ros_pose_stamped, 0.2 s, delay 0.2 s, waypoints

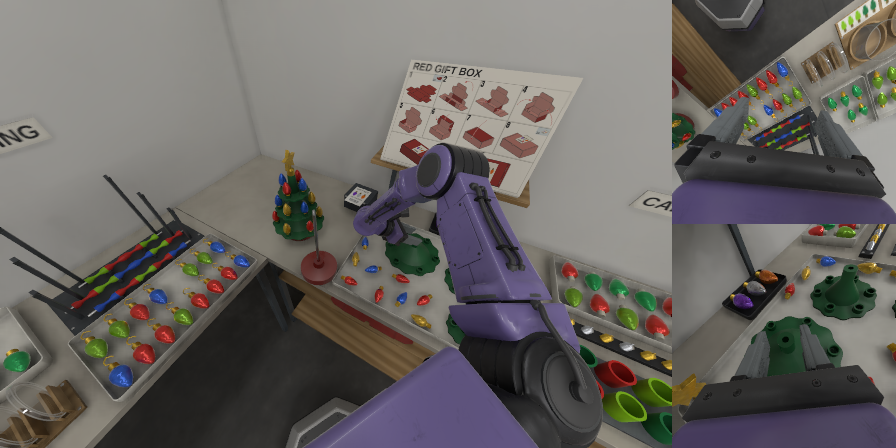R 454 -526 107, -28 -82 -50, -95 32 0, 44. L 476 401 424, 0 0 -100, 21 98 -1, 94. Base. Head -28 46. Camera 122 -38 708, 61 -33 -72, -47 -88 0
right_pose: {position: {x: 0.4537, y: -0.5256, z: 0.1074}, orientation: {x: 0.504, y: -0.705, z: 0.290, w: 0.407}}
right_gripper: {position: 0.0441}
left_pose: {position: {x: 0.4755, y: 0.4005, z: 0.4237}, orientation: {x: -0.104, y: -0.995, z: 0.002, w: 0.001}}
left_gripper: {position: 0.0940}
base: {forward: 0.0000, left: 0.0000, turn_left: 0.000}
head: {pan: -0.487, tilt: 0.803}

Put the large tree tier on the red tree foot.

right_pose: {position: {x: 0.4479, y: -0.5407, z: 0.0734}, orientation: {x: 0.504, y: -0.705, z: 0.291, w: 0.405}}
left_pose: {position: {x: 0.4749, y: 0.4013, z: 0.4233}, orientation: {x: -0.104, y: -0.995, z: 0.002, w: 0.001}}
head: {pan: -0.487, tilt: 0.800}
